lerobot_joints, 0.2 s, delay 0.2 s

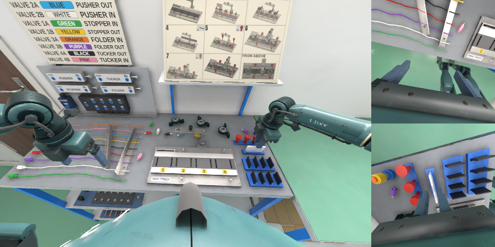R joints 72 55 -86 88 -100 78 -56, 490 -322 76, 0 1 -100, -100 1 0, 22. L joints 102 84 -105 132 -91 87 -132, 314 326 187, 0 0 -100, 0 -100 0, 110. Torso joints 481. Base. Head 2 44. Camera 111 2 563, 72 2 -70, 3 -100 0
{"right_j1.pos": 71.8, "right_j2.pos": 54.7, "right_j3.pos": -86.1, "right_j4.pos": 87.8, "right_j5.pos": -99.7, "right_j6.pos": 78.5, "right_j7.pos": -55.7, "right_grip.pos": 20, "left_j1.pos": 102.3, "left_j2.pos": 84.3, "left_j3.pos": -105.3, "left_j4.pos": 132.5, "left_j5.pos": -90.9, "left_j6.pos": 87.0, "left_j7.pos": -132.0, "left_grip.pos": 100, "t1.pos": 481.3, "forward.pos": 0.0, "left.pos": 0.0, "turn_left.pos": 0.0, "pan.pos": 1.7, "tilt.pos": 44.2}

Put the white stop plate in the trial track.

{"right_j1.pos": 70.9, "right_j2.pos": 54.2, "right_j3.pos": -86.6, "right_j4.pos": 87.4, "right_j5.pos": -100.7, "right_j6.pos": 77.5, "right_j7.pos": -55.9, "right_grip.pos": 20, "left_j1.pos": 102.3, "left_j2.pos": 84.3, "left_j3.pos": -105.3, "left_j4.pos": 132.5, "left_j5.pos": -90.9, "left_j6.pos": 87.0, "left_j7.pos": -132.0, "left_grip.pos": 100, "t1.pos": 481.3, "forward.pos": 0.0, "left.pos": 0.0, "turn_left.pos": 0.0, "pan.pos": 1.7, "tilt.pos": 44.2}
